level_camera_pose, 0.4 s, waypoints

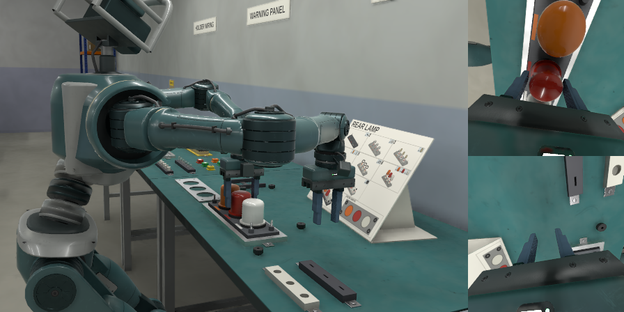R 217 332 1011, 0 100 0, -93 0 -37, 36. L 27 359 1215, 0 100 -1, 93 1 38, 66. Base. Camera 419, 0 19 98, 100 -2 0
R554583503500600500407500463036 L507590554500600499593501538066 B500500500

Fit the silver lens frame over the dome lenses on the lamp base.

R554583503500600500407500464036 L507580554500600500592500538067
